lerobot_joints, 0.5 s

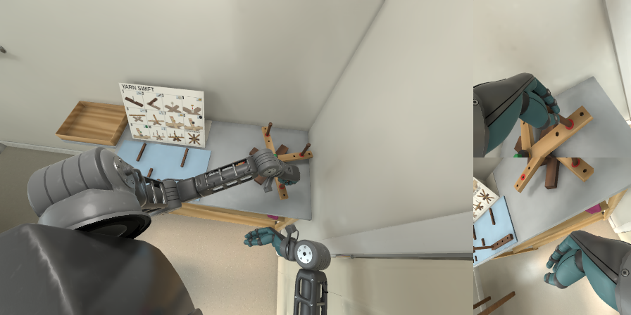R joints 14 14 -49 99 60 -88 54, 252 79 172, -87 36 -33, 46 37 -80, 10, tips 15 34 125, 21 59 125, 4 59 125, -12 60 122. L joints -1 13 -10 105 19 -63 -16, 508 194 141, 7 5 -100, -89 45 -4, 3, tips 15 -38 124, 23 -51 124, 6 -60 125, -10 -43 56. Torso joints 553. Base. Head 61 62. Camera 192 56 878, 23 41 -88, 87 -49 0
{"right_j1.pos": 13.7, "right_j2.pos": 14.2, "right_j3.pos": -48.8, "right_j4.pos": 98.9, "right_j5.pos": 60.3, "right_j6.pos": -88.3, "right_j7.pos": 54.5, "right_grip.pos": 10, "right_thumb_x.pos": 15.1, "right_thumb_y.pos": 34.4, "right_thumb_z.pos": 124.6, "right_index_x.pos": 20.8, "right_index_y.pos": 59.4, "right_index_z.pos": 125.3, "right_middle_x.pos": 4.0, "right_middle_y.pos": 59.4, "right_middle_z.pos": 125.2, "right_ring_x.pos": -12.5, "right_ring_y.pos": 60.3, "right_ring_z.pos": 121.9, "left_j1.pos": -0.8, "left_j2.pos": 13.0, "left_j3.pos": -9.7, "left_j4.pos": 105.5, "left_j5.pos": 18.9, "left_j6.pos": -63.3, "left_j7.pos": -16.2, "left_grip.pos": 3, "left_thumb_x.pos": 15.3, "left_thumb_y.pos": -37.7, "left_thumb_z.pos": 123.9, "left_index_x.pos": 22.8, "left_index_y.pos": -51.2, "left_index_z.pos": 123.9, "left_middle_x.pos": 6.2, "left_middle_y.pos": -60.0, "left_middle_z.pos": 125.2, "left_ring_x.pos": -9.8, "left_ring_y.pos": -43.2, "left_ring_z.pos": 55.7, "t1.pos": 552.7, "forward.pos": 0.0, "left.pos": 0.0, "turn_left.pos": 0.0, "pan.pos": 60.6, "tilt.pos": 61.9}

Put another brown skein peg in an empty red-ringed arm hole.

{"right_j1.pos": 13.7, "right_j2.pos": 14.2, "right_j3.pos": -48.8, "right_j4.pos": 98.9, "right_j5.pos": 60.2, "right_j6.pos": -88.3, "right_j7.pos": 54.4, "right_grip.pos": 10, "right_thumb_x.pos": 15.1, "right_thumb_y.pos": 34.1, "right_thumb_z.pos": 123.9, "right_index_x.pos": 20.8, "right_index_y.pos": 59.6, "right_index_z.pos": 125.4, "right_middle_x.pos": 4.0, "right_middle_y.pos": 59.0, "right_middle_z.pos": 124.8, "right_ring_x.pos": -12.5, "right_ring_y.pos": 60.3, "right_ring_z.pos": 122.0, "left_j1.pos": -0.4, "left_j2.pos": 13.2, "left_j3.pos": -9.3, "left_j4.pos": 105.6, "left_j5.pos": 20.1, "left_j6.pos": -64.0, "left_j7.pos": -16.3, "left_grip.pos": 0, "left_thumb_x.pos": 14.2, "left_thumb_y.pos": -44.1, "left_thumb_z.pos": 121.4, "left_index_x.pos": 22.8, "left_index_y.pos": -52.2, "left_index_z.pos": 124.8, "left_middle_x.pos": 5.2, "left_middle_y.pos": -52.9, "left_middle_z.pos": 122.2, "left_ring_x.pos": -9.8, "left_ring_y.pos": -43.3, "left_ring_z.pos": 55.7, "t1.pos": 552.8, "forward.pos": 0.0, "left.pos": 0.0, "turn_left.pos": 0.0, "pan.pos": 60.5, "tilt.pos": 61.9}
